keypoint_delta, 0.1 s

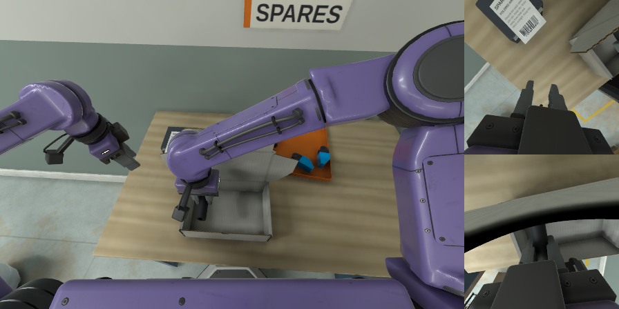R -77 488 200, 1 100 0, 100 -1 -6, 23. L -276 421 283, 15 98 9, 53 0 -85, 30. Base. Head 0 54. Camera 602, 0 81 58, 100 0 0

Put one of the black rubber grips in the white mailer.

R485555500520500499475501502 L501500500 B500500500
